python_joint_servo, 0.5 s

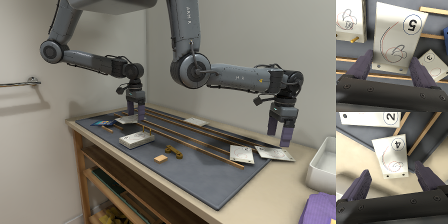R joints 2 1 29 87 1 -89 19, 395 -438 80, 0 1 -100, 75 66 0, 94. L joints -26 26 -37 118 -19 -82 59, 165 120 85, 1 0 -100, 7 100 0, 79. Torso joints 622. Base. Camera -378 -634 372, 68 68 -28, 71 -71 1
right.servo_j([0.034, 0.016, 0.501, 1.513, 0.009, -1.555, 0.337])
right.gripper.move(0.094)
left.servo_j([-0.446, 0.452, -0.648, 2.064, -0.340, -1.431, 1.037])
left.gripper.move(0.079)
torso.move(0.622)
base.move(0.000, 0.000, 0.000)

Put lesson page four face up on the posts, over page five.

left.servo_j([-0.127, 0.492, -1.282, 1.995, -0.108, -1.481, 1.403])
left.gripper.move(0.071)
